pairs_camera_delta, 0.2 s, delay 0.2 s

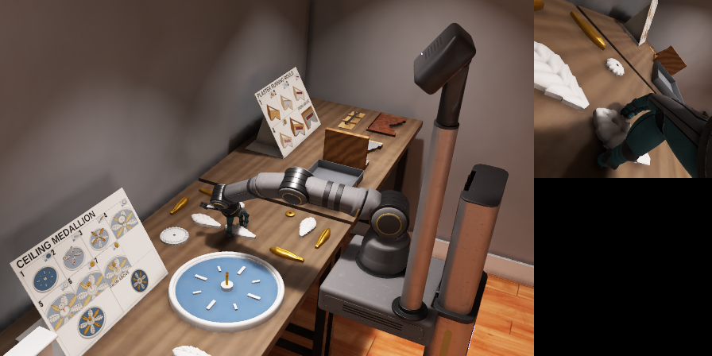R -105 175 2027, -3 87 49, 50 -41 76, 70, tips 13 -2 105, 18 81 105, 3 81 105. Base. Camera 1146, 4 -88 -48

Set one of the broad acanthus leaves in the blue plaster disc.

position x=+0 y=+1 z=+0 rotation rx=-0.4 ry=+0.0 rz=+0.1 grip=-10 thumb thumb_x=+0 thumb_y=+5 thumb_z=+0 index index_x=+0 index_y=-5 index_z=+0 middle middle_x=+0 middle_y=-6 middle_z=+1 | base forward=+0 left=+0 turn_left=+0.0
